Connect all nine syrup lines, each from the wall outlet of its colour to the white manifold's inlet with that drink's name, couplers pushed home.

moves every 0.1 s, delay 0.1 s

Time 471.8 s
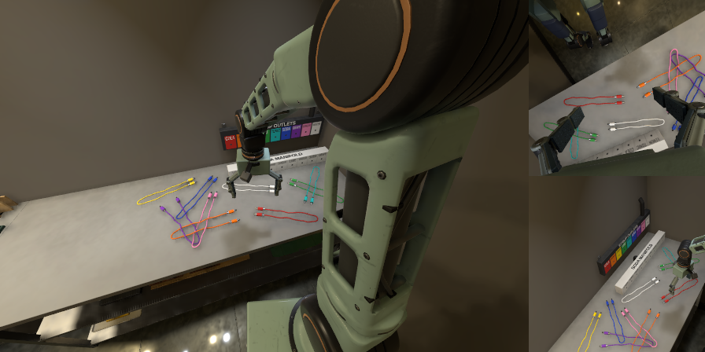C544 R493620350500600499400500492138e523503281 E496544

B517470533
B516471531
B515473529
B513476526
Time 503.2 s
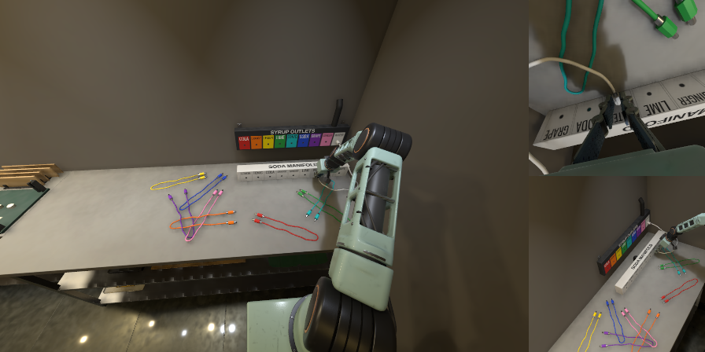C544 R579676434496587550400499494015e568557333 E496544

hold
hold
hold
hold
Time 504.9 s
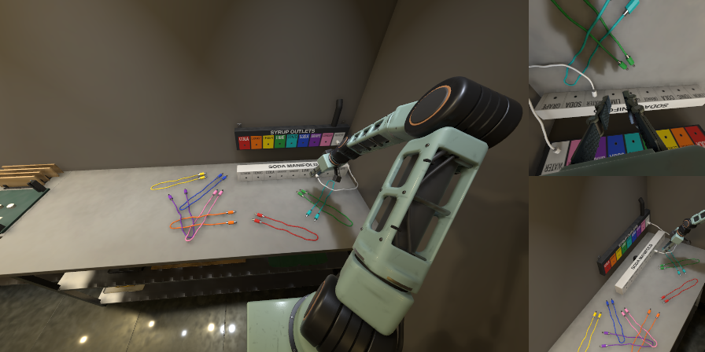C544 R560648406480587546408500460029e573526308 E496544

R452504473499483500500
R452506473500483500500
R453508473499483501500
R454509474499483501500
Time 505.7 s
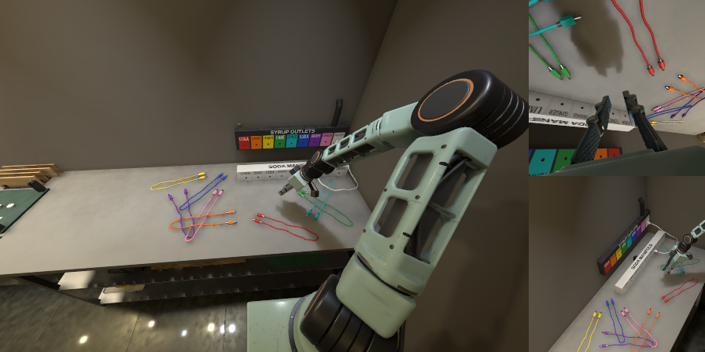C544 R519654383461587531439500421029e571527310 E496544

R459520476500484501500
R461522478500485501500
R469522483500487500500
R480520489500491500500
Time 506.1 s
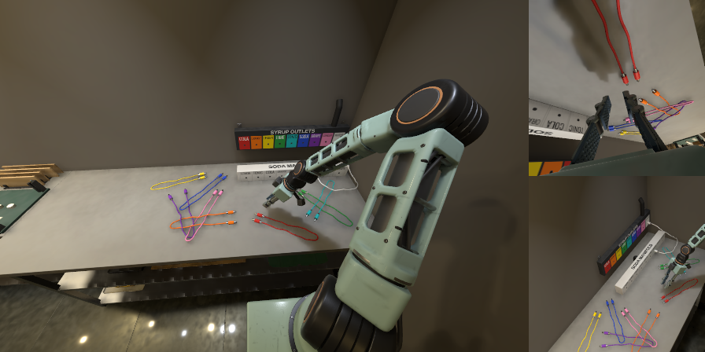C544 R501663372454586521459500409029e568533319 E496544

R491514494499495500500
R497506497
R500501499500499500500
R500500500
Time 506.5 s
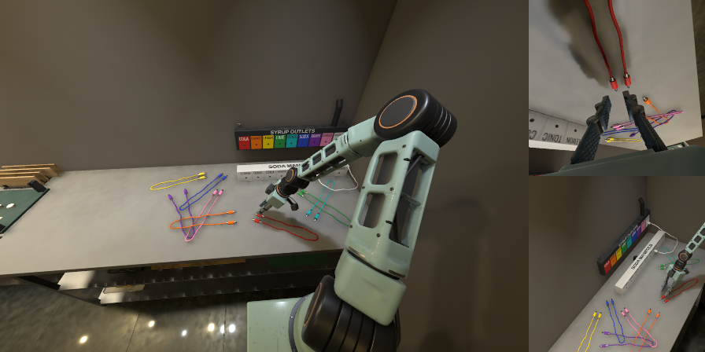C544 R498668370453587517466500406029e568536321 E496544

hold
R500505501500501500495
R501515502
R501522502
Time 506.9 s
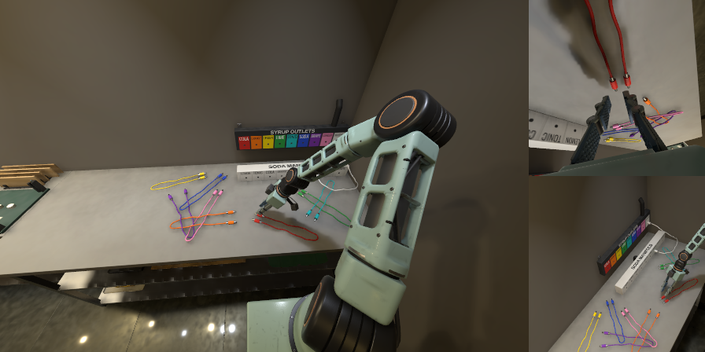C544 R498670371453587517465500406025e568538323 E496544

R501521502
R500517501
R500515500
R500511500
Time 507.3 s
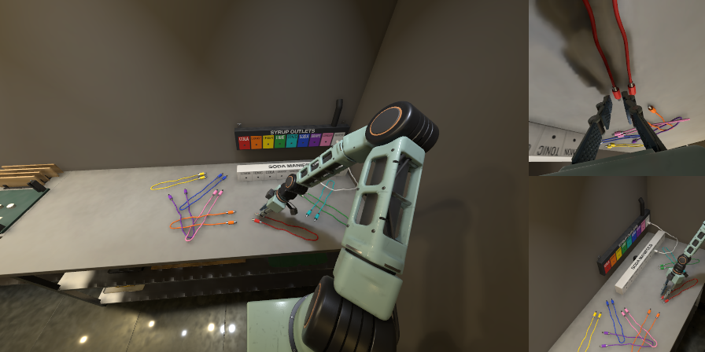C544 R498678371453587517465500406024e568545327 E496544

hold
hold
R500499500500500500475
hold
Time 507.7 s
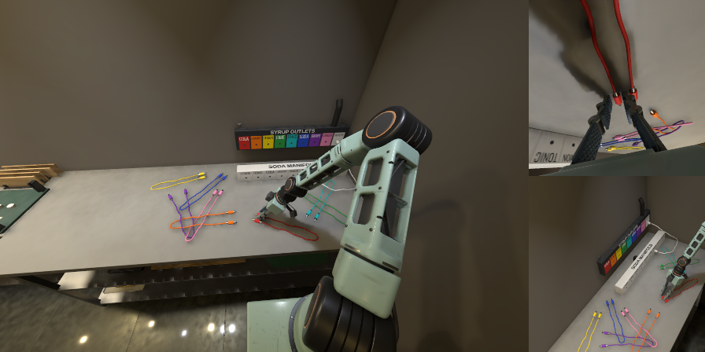C544 R498680371453587517465500406024e568546328 E496544

hold
hold
hold
hold
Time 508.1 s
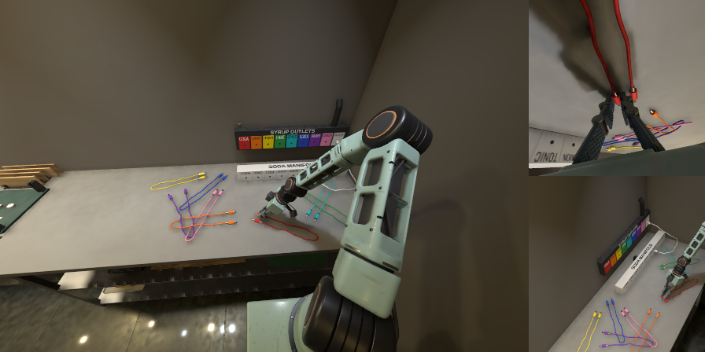C544 R498680371453587517465500406015e568546328 E496544

hold
hold
R500487500499500500500
R501472499497499500500
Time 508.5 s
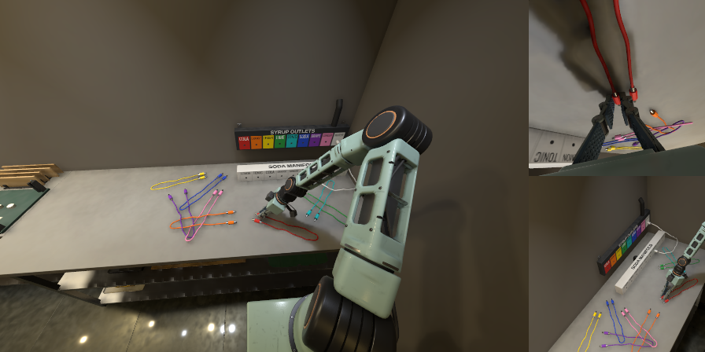C544 R498680371453587517465500406014e568544327 E496544

R502459496493497500500
R503451493490495500500
R504447490489494500500e495470476
R505446488488495499500
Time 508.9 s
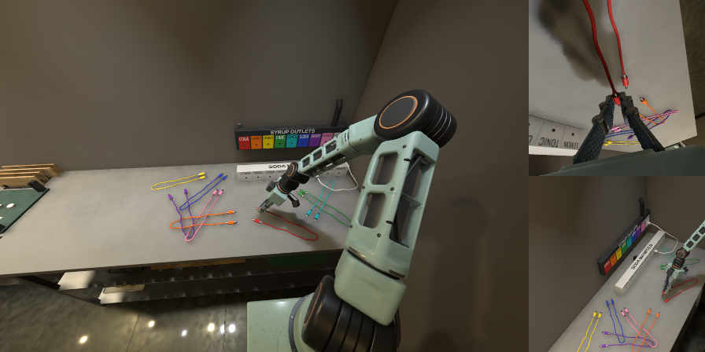C544 R499661369453588506470490405014e567531317 E496544

R506445491491501496500
R507446495495508493500
R507445497497512491500
R507445498498513490500
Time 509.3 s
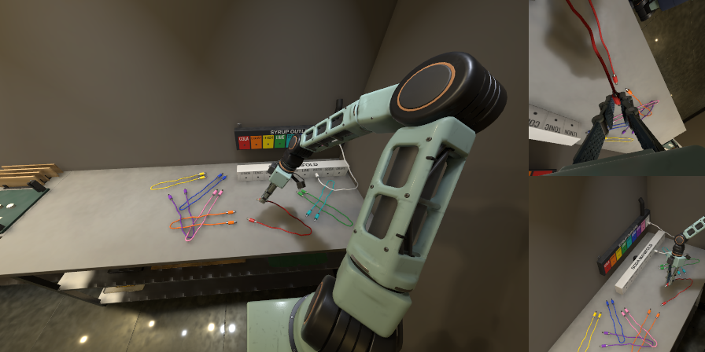C544 R502637366459591498464482408014e557515303 E496544

R507444499497514489500
R507445498496514490500
R507445499496515490500
R508444499495515490500
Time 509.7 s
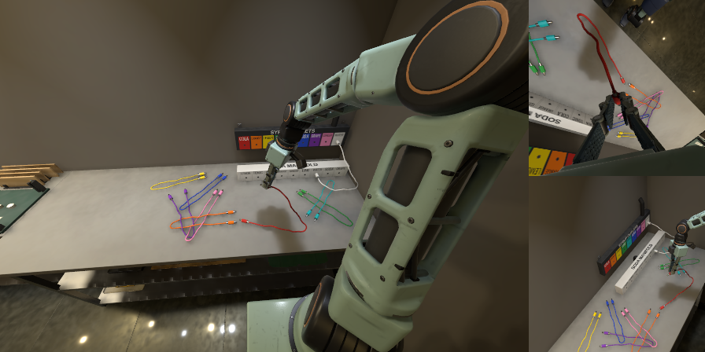C544 R505613365474597501443486419014e544504286 E496544

R507445499494515490500
R508445500494515490500
R508448501494515491500
R507452503494516492500
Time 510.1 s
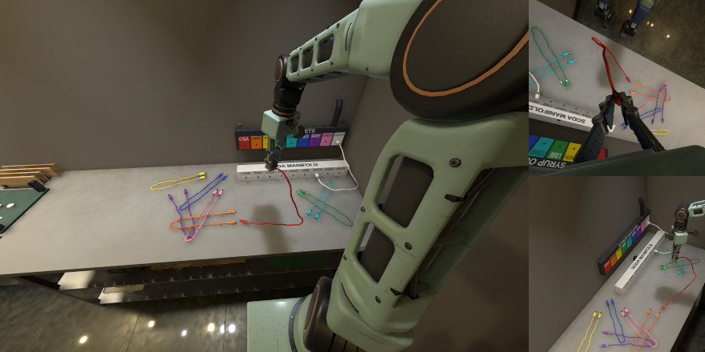C544 R508589364488599498425490435014e538502282 E496544

R507465509495518494500
R506481516497518495500
R505508523501517497500
R502532529505514500500
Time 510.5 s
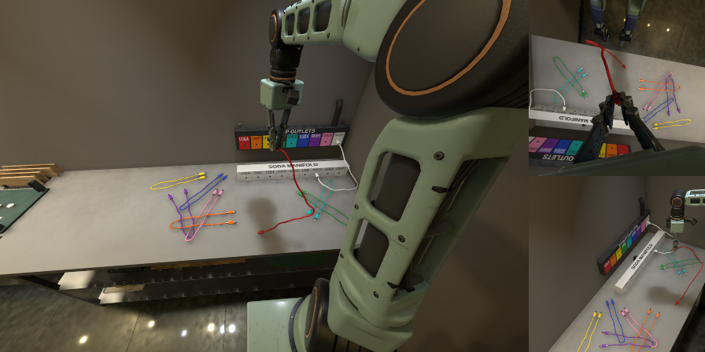C544 R511576369496600495410494457014e538505289 E496544

R500545529508510502500
R499550527509507502500
R498551525510505502500
R498552525510505502500e507507515
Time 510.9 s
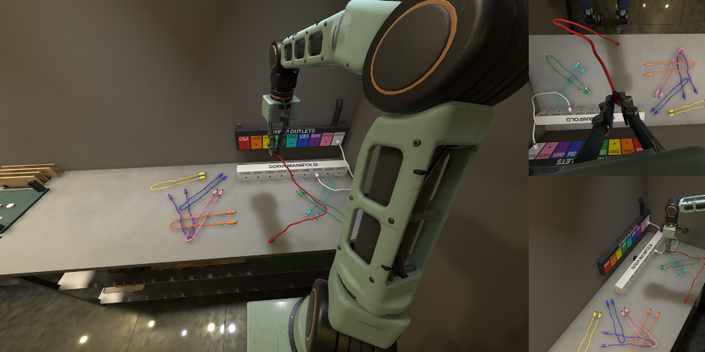C544 R510596380494600505405496470014e539507295 E496544

R499552525510504502500e507509518
R499551525509504502500
R498552525509504502500
R498552524510505502500
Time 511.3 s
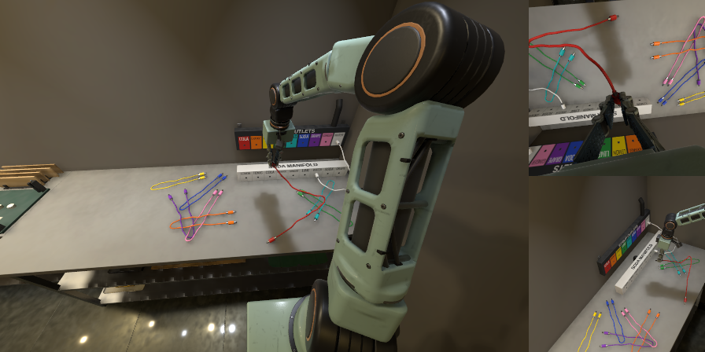C544 R510618391493598518403497476014e541512304 E496544

R499552524510505501500
R498550524510504501500
R498551525510504501500
R498551525510504501500
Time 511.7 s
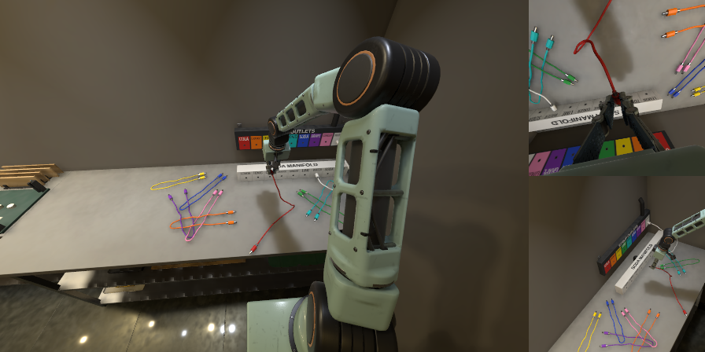C544 R509640402493595532401498483014e537520315 E496544

R498551524509504501500
R498550524509504500500
R498547524509504500500
R498544522508504500500
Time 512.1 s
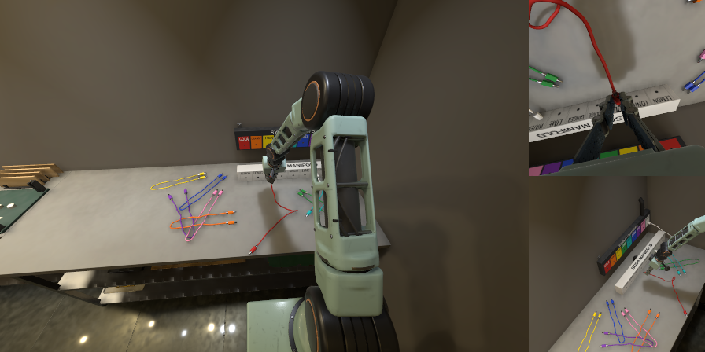C544 R508662412494590544401499489014e524533327 E496544

R499534518
R499524513502501499500
R500513507501501500500
hold
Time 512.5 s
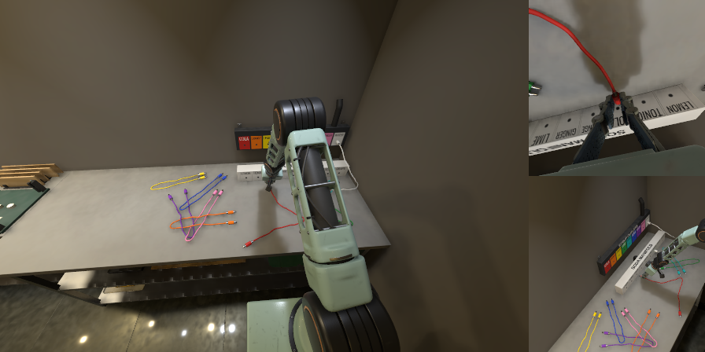C544 R508675419496587549400500493014e516543333 E496544

hold
hold
R503500507
R507500513500499499500
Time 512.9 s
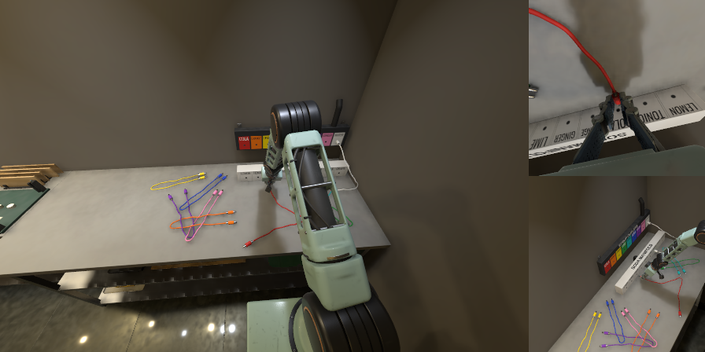C544 R508675419496587549400500493014e517543333 E496544

R506500513
R502500510
R499500509
R499500511
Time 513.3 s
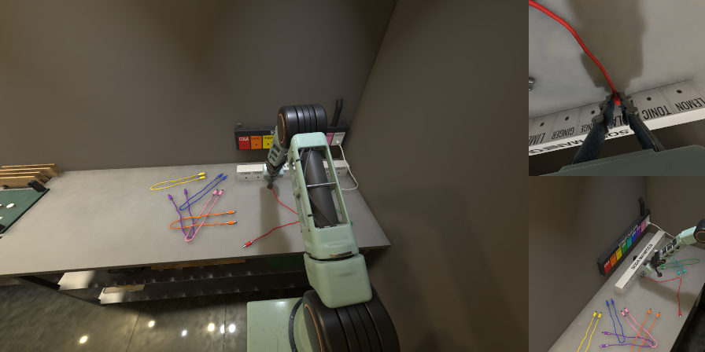C544 R510675425497587549400500492014e521546335 E496544

R499499511501500500500
R499497512503500501500
R498496516504500501500
R498495517504500501500
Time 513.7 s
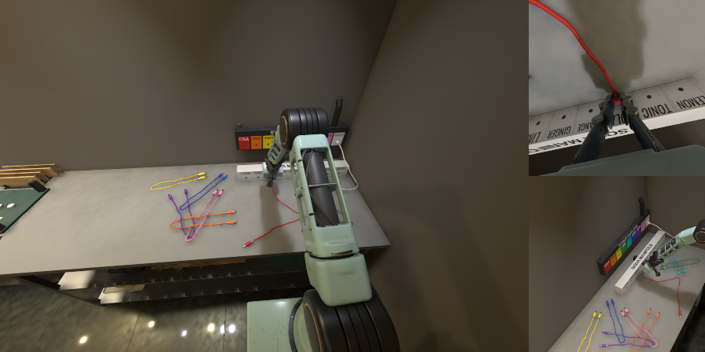C544 R510676427497587548400500492014e522548337 E496544

R498495518505500501500
R498495520506500501500
R498495520
hold
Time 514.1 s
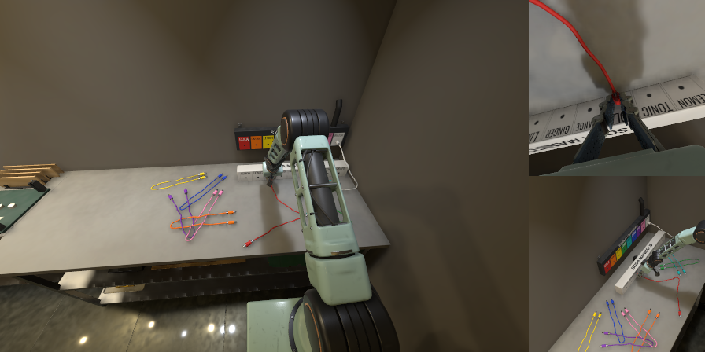C544 R510676429497588548400501492014e522548338 E496544

hold
hold
hold
R499497516
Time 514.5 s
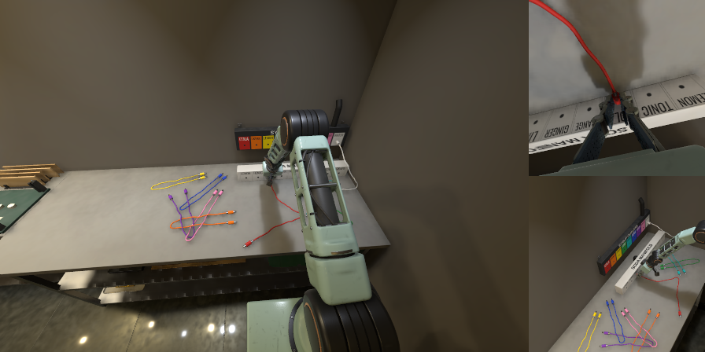C544 R509676429497587548400500492014e522548338 E496544

R499498512504500501500
R499499507502500500500
R499499502500500500500
R500499499499500500500
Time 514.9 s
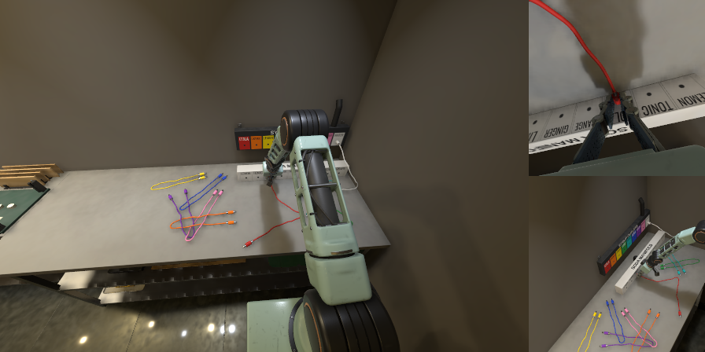C544 R509676429497587549400500492014e522548337 E496544

R500499497
hold
hold
R500500496499500500515
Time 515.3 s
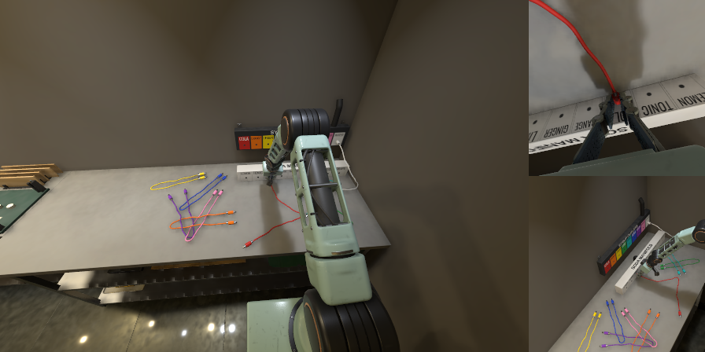C544 R509676428497588548400500492014e523548336 E496544

hold
R500499498
hold
R501499499
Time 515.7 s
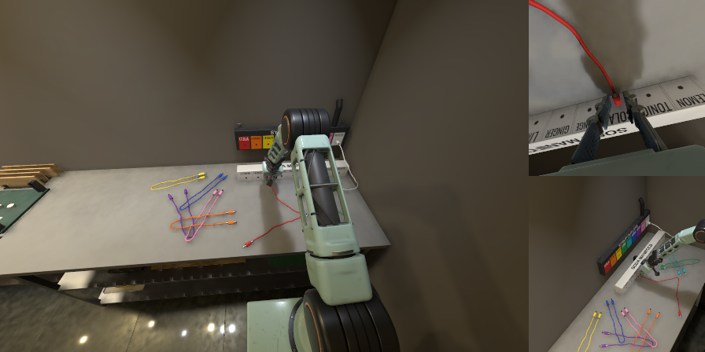C544 R509676427496588547400500492029e523547336 E496544

R501490491499500499500
R501478482498501498500
R499469471495502496500
R497468464492502495500
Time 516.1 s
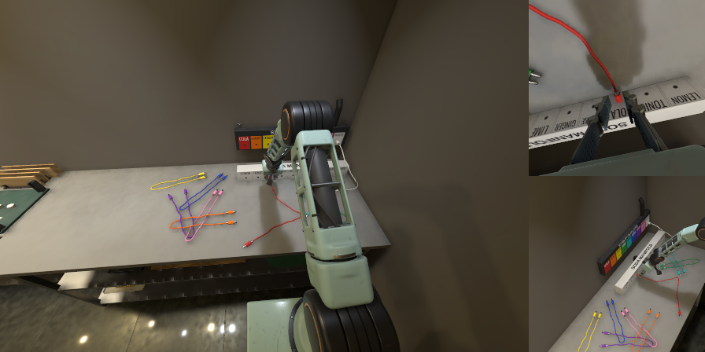C544 R510667420500590544400503494029e521538331 E496544

R495472463491498494500e503471478
R493479466493493495500
R494488475497487497500
R495496484500483499500
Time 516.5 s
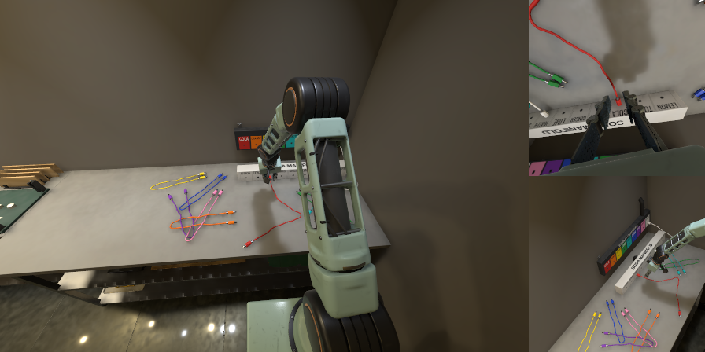C544 R507657406502593537402509483029e523528323 E496544

R495500488501481501500
R494500488502480502500
R494500486502480502500
R494500484502481502500
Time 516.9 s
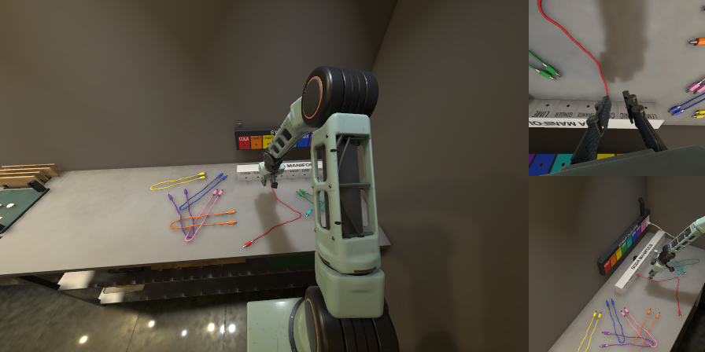C544 R505657401489592539411508456029e533525321 E496544

R494500482502481503500
R493501480501481503500
R493501478501481503500
R492501476501480503500
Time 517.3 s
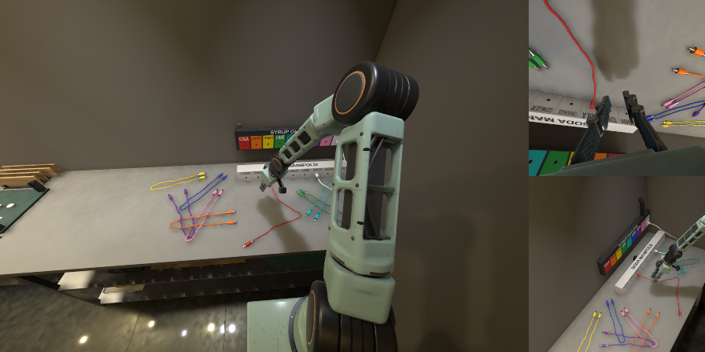C544 R502657392475590536426507433029e547525319 E496544

R492501475501480503500
R493501474501481503500
R492501474500481503500
R491501473500480504500
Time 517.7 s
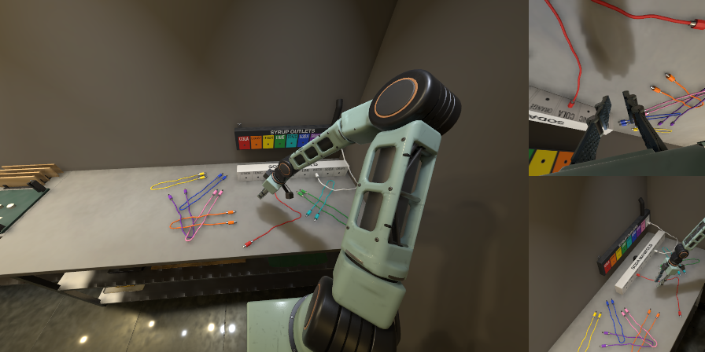C544 R498657381462588529448506415029e565530317 E496544

R492501473500481504500
R492501472500481504500
R491501472499480504500
R492501473499481504500
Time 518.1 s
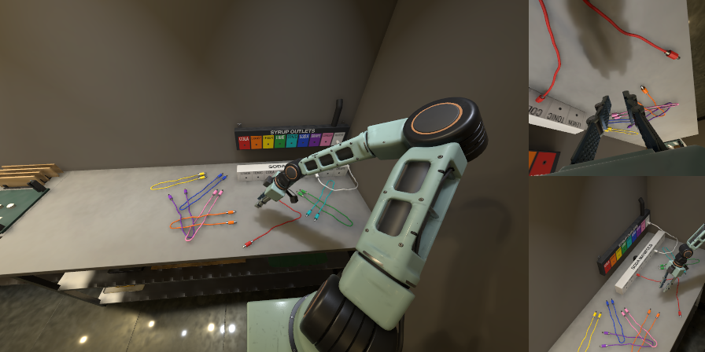C544 R495657369450585516475504403029e583541315 E496544

R493502473499481504500
R492503472499480503500e526536499
R492504473499480503500
R492505474498481503500
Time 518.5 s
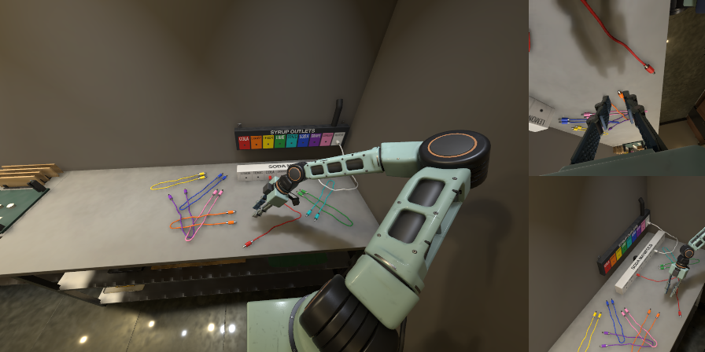C544 R492657358444583501504503400029e594555315 E496544

R492506473498481503500
R493508473498481503500
R493509474498481503500
R493510474497481503500
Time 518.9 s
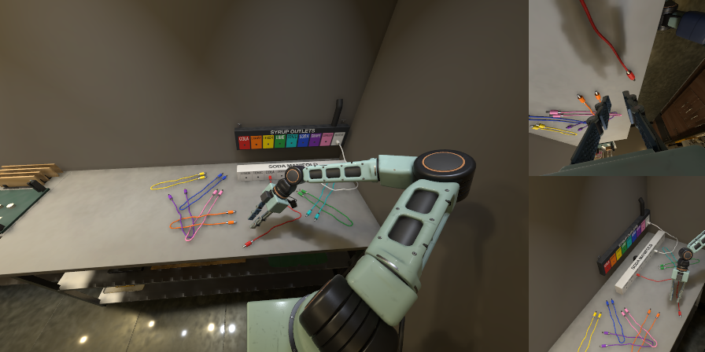C544 R488660346443580482532502405029e596567317 E496544

R493510475497481503500
R495511478498482502500
R496512485498486501500
R498512492498491501500
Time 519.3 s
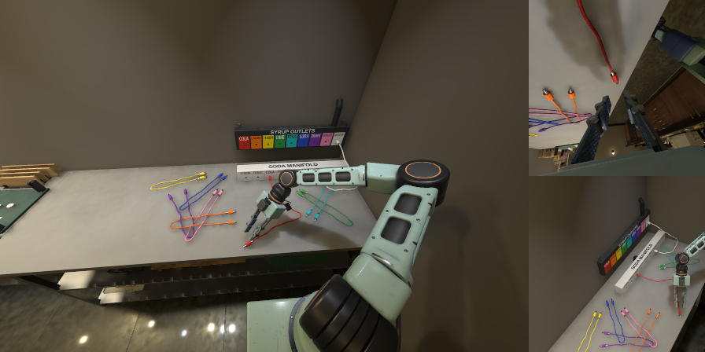C544 R486665337447577465555500416029e594577322 E496544

R499507497499495501500
hold
R500500500
hold
R500502500
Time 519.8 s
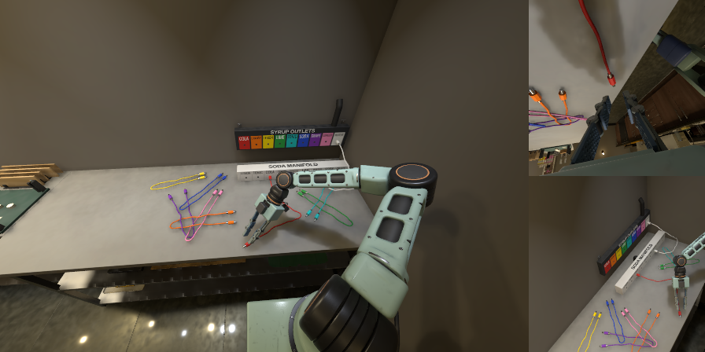C544 R486667336448576462559500419029e593579324 E496544

R500511501500502500500
R500520502500503500500e499513502
R500523502e500514502
R500520502e498512503
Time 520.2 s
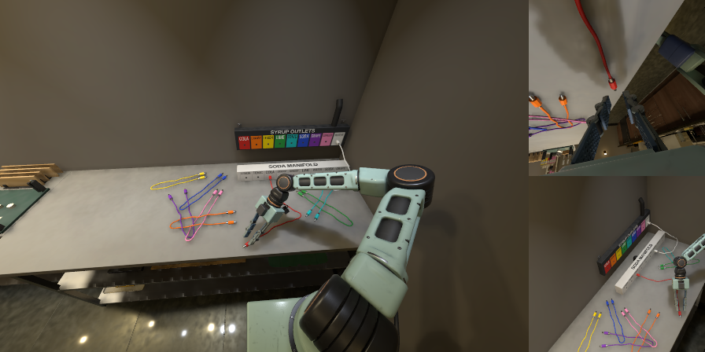C544 R486673336447576463556500417029e593583324 E496544

R500517501e499509502
R500514500e500508503
R500508500e499505501
hold
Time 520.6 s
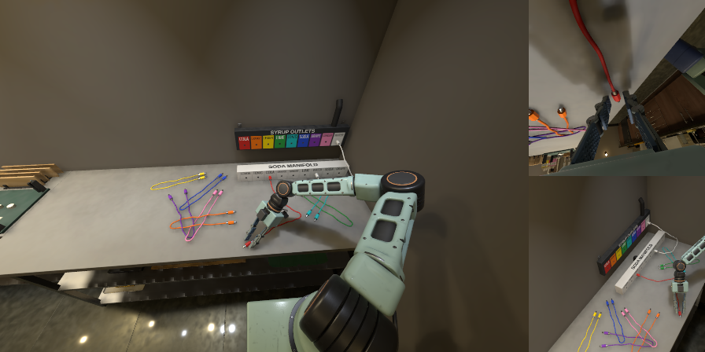C544 R486680336447576463556500417029e592587325 E496544

hold
R500499500500501500470
R500500500
hold
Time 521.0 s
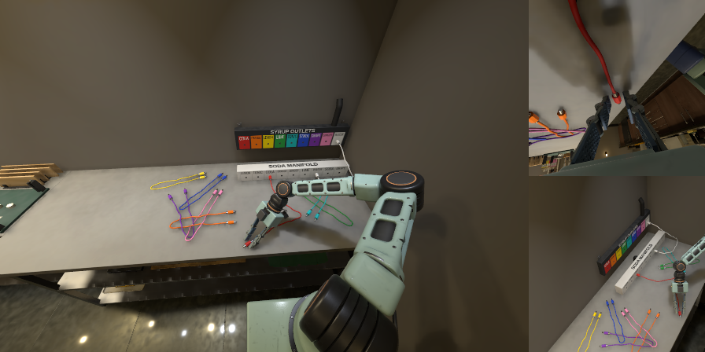C544 R486680337446576464556500417026e592587325 E496544

hold
hold
hold
hold
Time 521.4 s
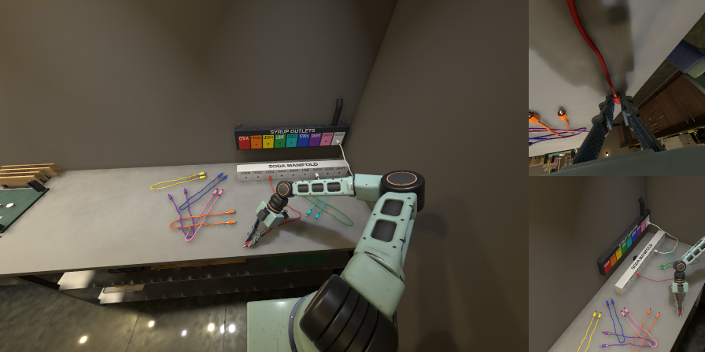C544 R486680337446576464556500417014e592587325 E496544

hold
R500486500500502500500
R500472502500505500500
R499462508500510499500
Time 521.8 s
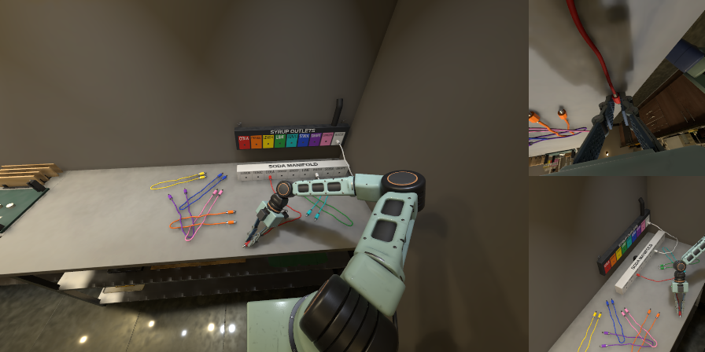C544 R486676337445576465554500416014e594582323 E496544

R497460515500515500500
R496461521500518500500e507472487
R496465524500519501500
R495467527500519501500
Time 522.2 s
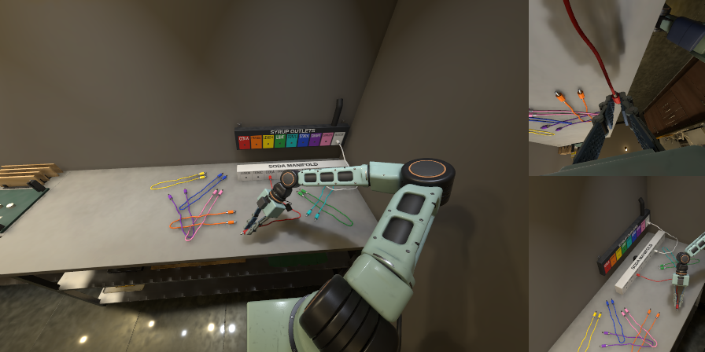C544 R485659344440577479533500406014e596569318 E496544

R495469527500519500500
R495472527500519500500
R496474529501520500500
R496478531500520501500
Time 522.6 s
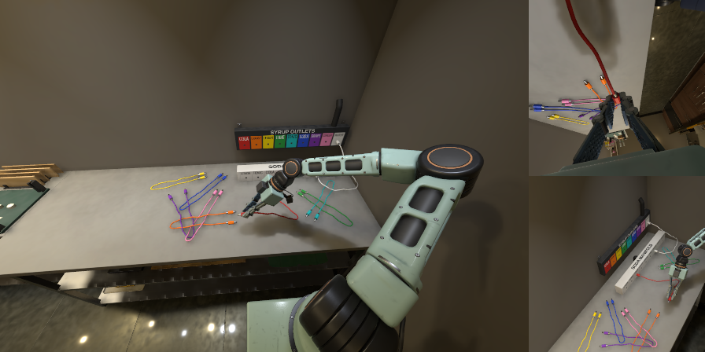C544 R483646356436577497505500400014e594555314 E496544

R495480534500519500500
R495484536501519500500
R495487537501520500500
R495491537501520500500
